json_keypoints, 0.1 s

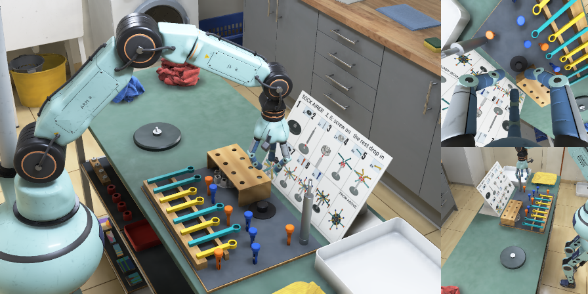R 546 -169 235, 0 2 -100, -32 95 2, 39, tips 0 -28 146, 24 14 146, -24 14 146. Base. Camera -156 -1247 1158, 38 74 -56, 89 -46 0
{"arm": {"points": [545.9, -171.2, 355.4, 555.6, -197.2, 235.0, 536.5, -140.9, 235.9], "thumb": [0.0, -27.5, 146.1], "index": [24.2, 14.2, 146.4], "middle": [-24.0, 13.7, 145.9]}, "base": [0.0, 0.0, 0.000]}

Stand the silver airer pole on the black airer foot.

{"arm": {"points": [571.8, -217.1, 378.0, 587.2, -241.8, 257.9, 557.6, -190.1, 258.2], "thumb": [0.0, -27.6, 146.1], "index": [24.2, 14.7, 146.6], "middle": [-24.2, 14.3, 145.8]}, "base": [0.0, 0.1, 0.000]}
